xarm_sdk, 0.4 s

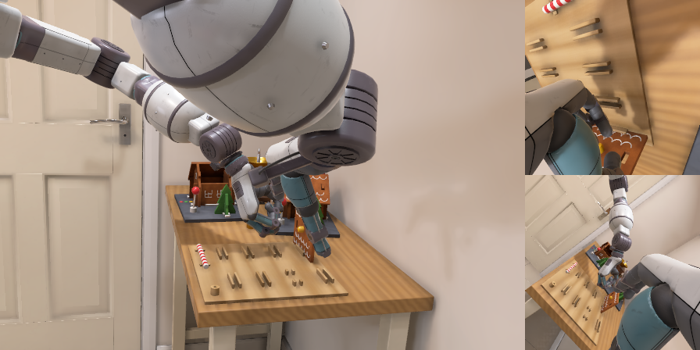R 635 -260 259, 33 34 -88, -12 94 32, 119, tips 21 -14 152, 30 130 154, 6 130 155. L 782 244 87, 91 4 -42, 29 67 69, 12, tips 24 -35 133, 26 -81 136, 9 -54 93. Base. Camera 371 -930 480, 28 93 -22, 96 -27 6
right.set_servo_cartesian([634.8, -260.1, 259.5, 160.1, 20.3, 179.8])
right.set_gripper_position(850)
right.move_thumb(21.3, -13.6, 151.9)
right.move_index(29.9, 129.6, 153.6)
right.move_middle(5.8, 130.3, 154.5)
left.set_servo_cartesian([782.2, 244.1, 86.9, 121.5, 36.2, 112.6])
left.set_gripper_position(89)
left.move_thumb(24.2, -34.9, 133.4)
left.move_index(26.2, -81.5, 135.8)
left.move_middle(8.8, -54.0, 93.2)
base.move(0.0, 0.0, 0.0)

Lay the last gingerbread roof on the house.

right.set_servo_cartesian([634.9, -260.3, 259.5, 160.0, 20.4, 179.8])
right.move_thumb(21.2, -13.5, 151.9)
right.move_index(30.0, 129.5, 153.6)
right.move_middle(5.7, 130.2, 154.5)
left.set_servo_cartesian([796.9, 196.5, 79.7, 108.9, 32.3, 99.3])
left.set_gripper_position(88)
left.move_thumb(24.3, -34.7, 133.4)
left.move_middle(8.5, -54.1, 92.6)
